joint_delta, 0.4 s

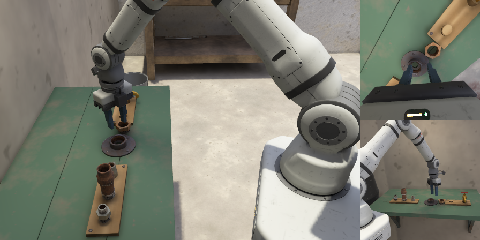R joints 13 43 97 0 40 -166, 616 -124 77, 0 0 -100, -45 -89 0, 39. Torso joints 524. Base. Camera 211 578 647, 22 -78 -58, -96 -28 1

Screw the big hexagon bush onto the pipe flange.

R543533452500516562525 B500500500
